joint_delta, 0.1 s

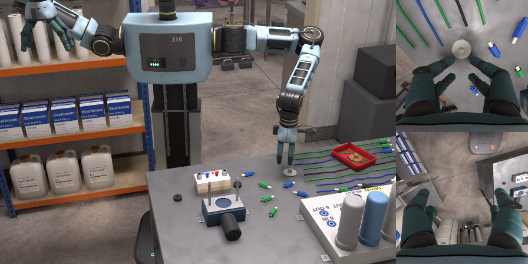R joints 167 58 -130 96 -51 116 123, 363 -330 490, 0 0 -100, 0 100 0, 112, tips 19 -66 131, 19 66 131, -19 66 131, -19 -66 131. L joints 101 99 -124 122 -104 71 14, 324 413 64, 0 0 -100, 98 -20 0, 26, tips 18 21 131, 19 -21 131, -19 -21 131, -19 21 131. Torso joints 770. Base. Camera 1599 171 908, -86 -4 -50, -3 100 -2

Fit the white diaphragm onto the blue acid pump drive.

Rr500500500 L488486485486493473519500t500499500i500500500m500500500r500500500
